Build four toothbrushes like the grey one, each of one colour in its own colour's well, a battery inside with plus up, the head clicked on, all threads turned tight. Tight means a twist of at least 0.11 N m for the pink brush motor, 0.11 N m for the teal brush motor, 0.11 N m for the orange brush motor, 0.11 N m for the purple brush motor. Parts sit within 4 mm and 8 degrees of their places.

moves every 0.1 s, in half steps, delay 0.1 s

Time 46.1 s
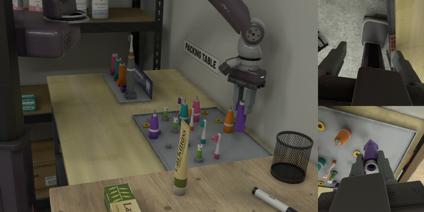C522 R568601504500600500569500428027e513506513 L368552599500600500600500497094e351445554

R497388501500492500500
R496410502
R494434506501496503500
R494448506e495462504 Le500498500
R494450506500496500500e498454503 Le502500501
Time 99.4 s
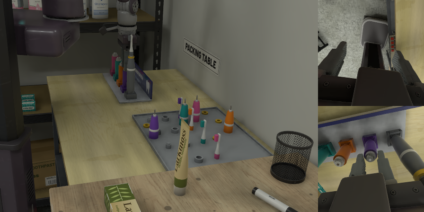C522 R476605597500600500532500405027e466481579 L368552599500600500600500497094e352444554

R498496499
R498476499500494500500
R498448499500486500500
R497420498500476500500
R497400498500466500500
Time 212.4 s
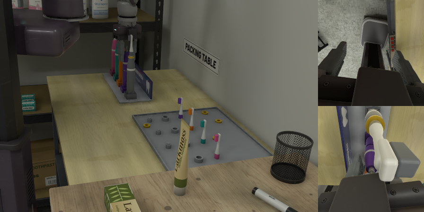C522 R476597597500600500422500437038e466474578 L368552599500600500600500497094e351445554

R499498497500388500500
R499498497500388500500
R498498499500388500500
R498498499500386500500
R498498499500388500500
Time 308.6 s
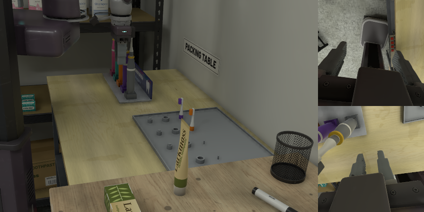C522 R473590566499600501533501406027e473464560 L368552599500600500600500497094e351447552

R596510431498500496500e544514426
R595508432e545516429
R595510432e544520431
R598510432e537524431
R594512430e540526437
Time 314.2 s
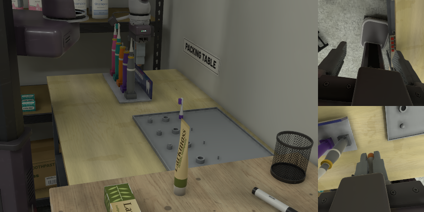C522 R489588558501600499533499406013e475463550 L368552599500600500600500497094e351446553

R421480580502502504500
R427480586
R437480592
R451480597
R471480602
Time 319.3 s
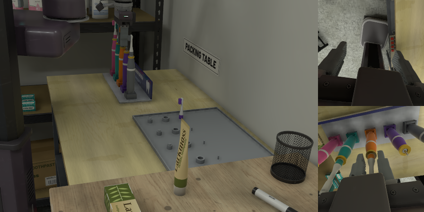C522 R471586613500600500532500405027e458470580 L368552599500600500600500497094e351447552

R482494491
R464492486
R452490482
R451490473
R462494452
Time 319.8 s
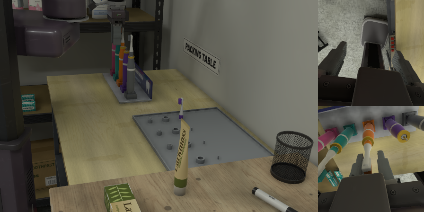C522 R463585610500600500532500405027e454467578 L368552599500600500600500497094e351446552

R478498429
R496502410
R509504397
R521506395498500499500
R534506398
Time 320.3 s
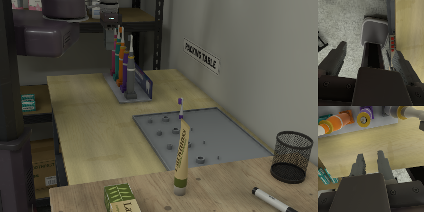C522 R461585589500600500532501405027e453462570 L368552599500600500600500497094e351446552

R548506405
R559506410
R572506420498498499500e556504448 Le500498500
R583506429e559506448
R591504439e562508451
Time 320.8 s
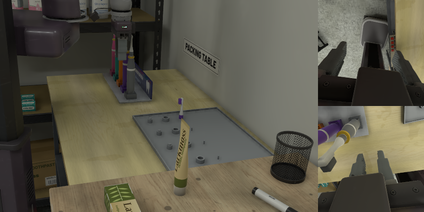C522 R475587566500600500533500406027e465461558 L368552599500600500600500497094e351446553

R598504446e559510455
R600504450e556512457
R599504452e552516459
R598504453e550518463
R598508453e549526464 Le500498500
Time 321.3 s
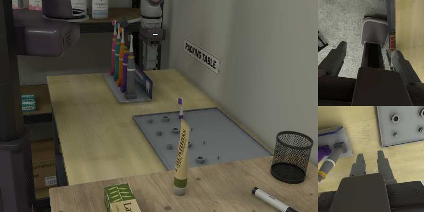C522 R501589553499600501533501406027e481465546 L368552599500600500600500497094e351446553

R598518453499498497500
R592530456
R577550464
R560566472
R535564482
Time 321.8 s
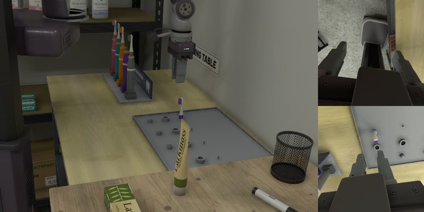C522 R522596543499600501534501406027e495475537 L368552599500600500600500497094e351446553

R513550491
R501526498
hold
R498500499
hold
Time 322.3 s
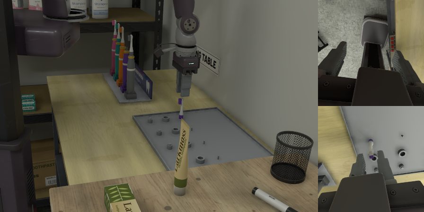C522 R527607541500600500534500406027e501485537 L368552599500600500600500497094e351446553

hold
R500498500
hold
R499498502
R499498502
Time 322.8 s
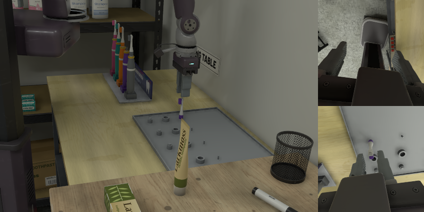C522 R527607541500600500534500406027e502485537 L368552599500600500600500497094e351446553

hold
hold
R498514499
R498532499
R498552499
R498564499
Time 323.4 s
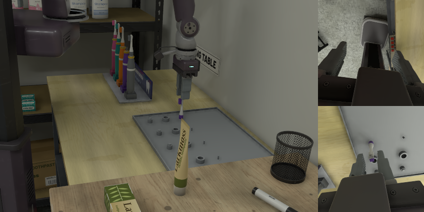C522 R527610541500600500534500406027e503488537 L368552599500600500600500497094e351446553

R497564498
R497556498498500499500
R496538500
R497522501
hold
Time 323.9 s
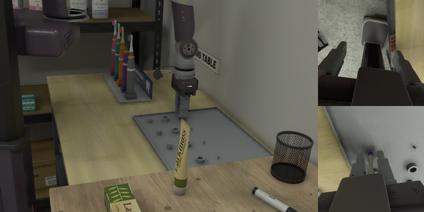C522 R527626541499600499534500406027e507502538 L368552599500600500600500497094e351446553

hold
R498498499
R498498499500500500473
hold
hold
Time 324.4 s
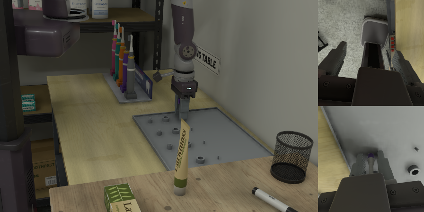C522 R527627541500600499534500406022e508503538 L368552599500600500600500497094e351446553

hold
R498494499
R498478499
R498456499
R497428501
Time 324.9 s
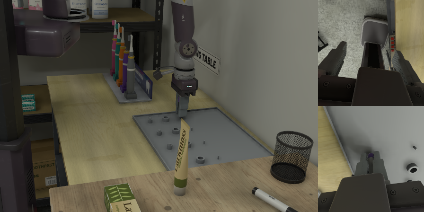C522 R527624541500600500534500406013e507502538 L368552599500600500600500497094e351446553

R496408502
R493396507
R486392515
R473394528
R462402542502500501500
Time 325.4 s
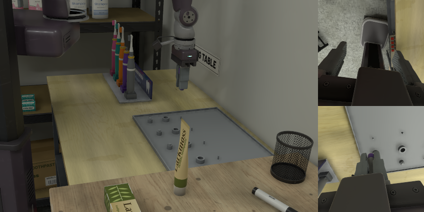C522 R525599543501600499534499406013e499480538 L368552599500600500600500497094e351446553

R449418558
R438432567
R432442573501502503500
R431446575
R430446577
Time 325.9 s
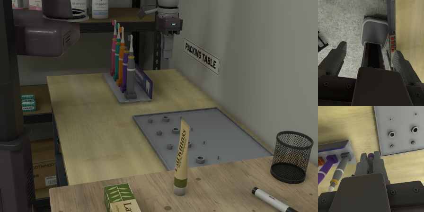C522 R510580560501600499533499406013e481463545 L368552599500600500600500497094e351446553

R430446577
R427448577
R426448576502500504500
R427448577
R429454575
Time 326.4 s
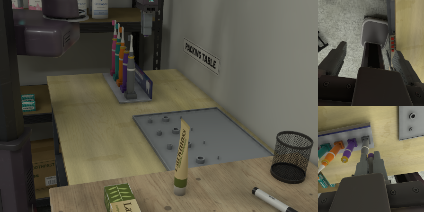C522 R492566580501600499533499406013e464454551 L368552599500600500600500497094e351446553

R429478575
R432512570
R451556552
R472586530502502501500
R490582512502502501500
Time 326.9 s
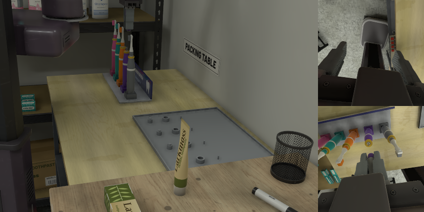C522 R478567596501600499533499406013e457455560 L368552599500600500600500497094e351446553

R496560502
R498532496
hold
hold
hold
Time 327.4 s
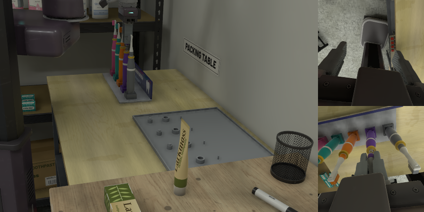C522 R476580597500600500532500405013e460462568 L368552599500600500600500497094e351446553

hold
hold
hold
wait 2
R498502496
R496506495
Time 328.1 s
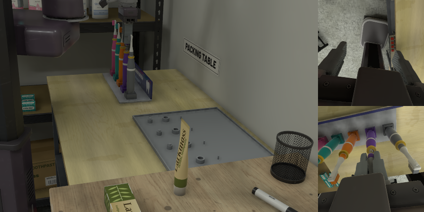C522 R476580597500600500532500405013e460462568 L368552599500600500600500497094e351446553

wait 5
R498498496
hold
hold
hold
R498502499
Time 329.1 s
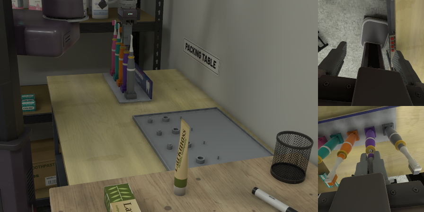C522 R476581597500600500532500405013e460463568 L368552599500600500600500497094e351446553

R500506500
R500510500
R500512500
R499508497
hold
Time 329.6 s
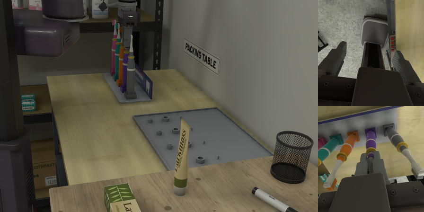C522 R476584597500600500532500405013e461464570 L368552599500600500600500497094e351446553

hold
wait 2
R498510499
R498516499
R499518497
R499518497
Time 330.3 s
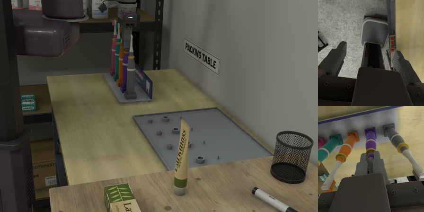C522 R476585597500600500532500405013e462465571 L368552599500600500600500497094e351446553

R498524496
R498528496
R499524497
hold
hold
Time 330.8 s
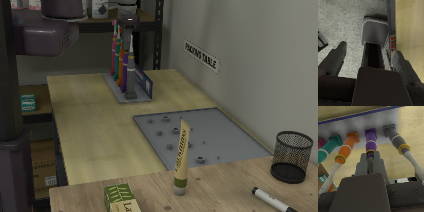C522 R476586597501600500532500405013e462467572 L368552598500600500600500497094e351446553

R499510497
R499500497499500502514
R499498497
hold
hold
R495496497
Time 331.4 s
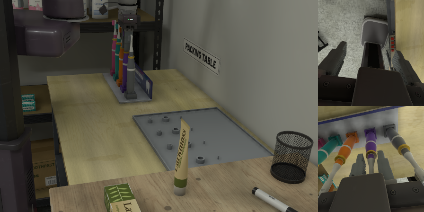C522 R476586597500600500532500405027e462466571 L368552599500600500600500497094e351446553

R481494493
R465492487
R454490483
R447488478
R440480479
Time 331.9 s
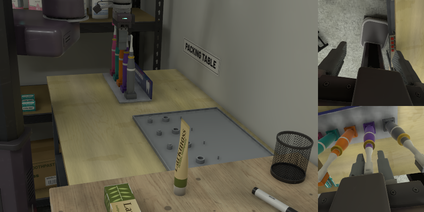C522 R470585595500600500532500405027e458464570 L368552599500600500600500497094e351446553

R432474476
R423466472
R418462472499500502518
R431466475
R451476481
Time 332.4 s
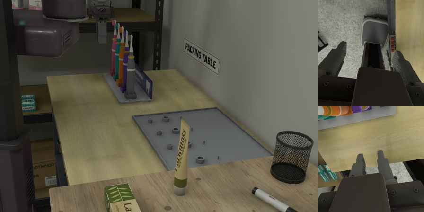C522 R452578589501600500532500405027e446456563 L368552599500600500600500497094e351446553

R476488489
R492496497
hold
hold
hold
